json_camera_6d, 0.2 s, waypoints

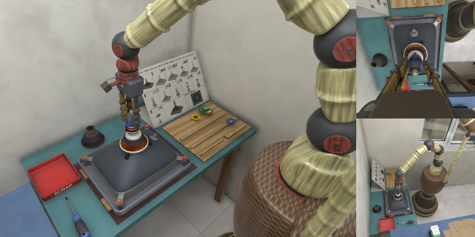R -167 2 892, -5 78 63, 66 50 -56, 44. Base. Camera 834, 5 -77 -63
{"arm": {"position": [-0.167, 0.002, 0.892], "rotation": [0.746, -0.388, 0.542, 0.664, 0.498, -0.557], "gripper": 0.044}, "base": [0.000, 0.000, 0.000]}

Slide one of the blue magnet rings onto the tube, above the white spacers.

{"arm": {"position": [-0.167, 0.003, 0.892], "rotation": [0.746, -0.392, 0.539, 0.665, 0.499, -0.557], "gripper": 0.060}, "base": [0.000, 0.000, 0.000]}
